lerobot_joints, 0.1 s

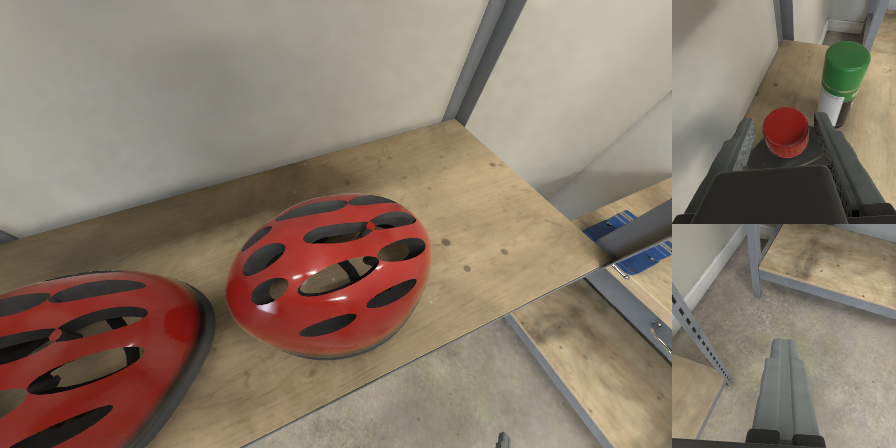R joints 52 -26 89 0 -13 -1, 174 -418 105, 48 -60 -64, -78 -62 0, 0. L joints -2 19 67 46 -51 -62, 505 44 222, 58 -58 -57, -71 -70 0, 53. Torso joints 353. Base. Camera 271 2 913, 55 1 -83, 2 -100 0
{"right_j1.pos": 51.7, "right_j2.pos": -25.8, "right_j3.pos": 88.9, "right_j4.pos": 0.5, "right_j5.pos": -12.8, "right_j6.pos": -0.7, "right_grip.pos": 0, "left_j1.pos": -2.2, "left_j2.pos": 19.4, "left_j3.pos": 67.1, "left_j4.pos": 46.3, "left_j5.pos": -50.8, "left_j6.pos": -61.6, "left_grip.pos": 66, "t1.pos": 353.2, "forward.pos": 0.0, "left.pos": 0.0, "turn_left.pos": 0.0}

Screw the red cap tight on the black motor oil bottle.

{"right_j1.pos": 51.4, "right_j2.pos": -25.8, "right_j3.pos": 88.8, "right_j4.pos": -0.2, "right_j5.pos": -12.7, "right_j6.pos": 0.2, "right_grip.pos": 0, "left_j1.pos": -10.4, "left_j2.pos": 13.1, "left_j3.pos": 76.7, "left_j4.pos": 24.1, "left_j5.pos": -38.9, "left_j6.pos": -29.6, "left_grip.pos": 66, "t1.pos": 353.2, "forward.pos": -0.1, "left.pos": 0.0, "turn_left.pos": 0.0}
